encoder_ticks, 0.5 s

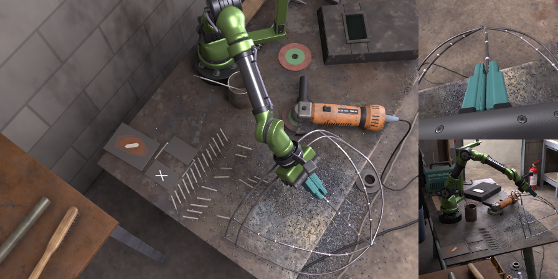R joints -7 25 2 91 36 35 107, 565 167 224, 56 46 -69, 64 -77 0, 5. Camera 815 -46 1249, -40 -3 -92, 16 98 -10
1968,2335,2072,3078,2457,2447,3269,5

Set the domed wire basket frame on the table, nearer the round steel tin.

2034,2245,2103,3249,2571,2379,3172,0
